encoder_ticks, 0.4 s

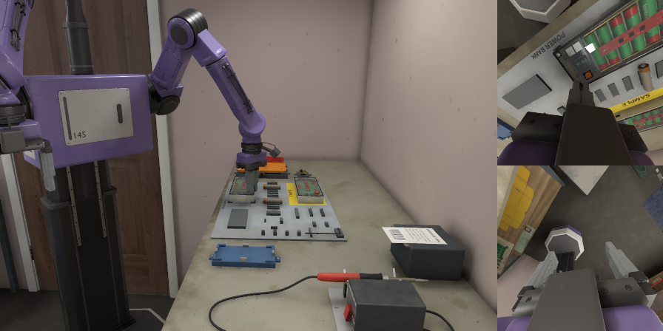R joints 169 -16 -13 122 40 -63 -8, 415 -280 229, 0 0 -100, 0 -100 0, 94. L joints 139 -9 -27 126 62 -35 123, 376 372 58, 0 0 -100, 1 100 0, 5. Torso joints 750. Base. Camera 1125 -410 439, -67 69 -27, 72 70 -1
3972,1862,1896,3431,2500,1336,1960,94,3632,1949,1738,3476,2750,1648,3449,5,750,0,0,2048

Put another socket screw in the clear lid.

3972,1862,1896,3431,2500,1336,1960,94,3622,1958,1743,3473,2753,1661,3438,0,750,0,0,2048
